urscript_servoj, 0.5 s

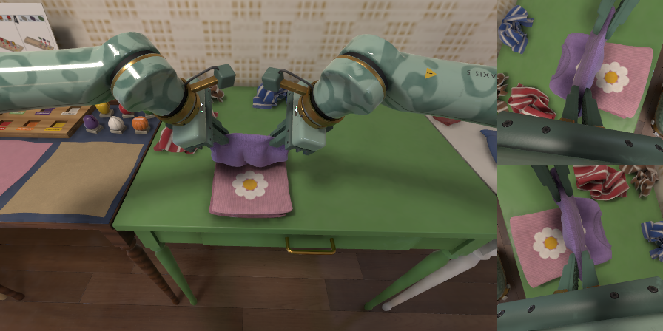R joints 107 37 -89 112 -128 74 -31, 564 -56 956, 43 38 -82, 90 -9 43, 8. L joints 114 37 -97 111 -122 66 -28, 568 55 959, 43 -40 -81, -90 -9 -43, 8. Torso joints 220. Base. Head 0 46. Camera 200 0 1254, 69 0 -72, 0 -100 0
servoj([1.8664, 0.6451, -1.5478, 1.9478, -2.2288, 1.2965, -0.5470]) # right
rq_move(237) # right
servoj([1.9845, 0.6402, -1.6880, 1.9315, -2.1222, 1.1536, -0.4905]) # left
rq_move(237) # left
set_torso([0.220])
set_base([0.000, 0.000, 0.0000])
set_head([0.0015, 0.8021])

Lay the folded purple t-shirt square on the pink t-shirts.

servoj([1.8038, 0.6825, -1.5931, 2.1030, -2.4191, 1.2825, -0.3854]) # right
servoj([1.9268, 0.6765, -1.7324, 2.0913, -2.3453, 1.1451, -0.3025]) # left
set_base([0.000, 0.000, -0.0002])
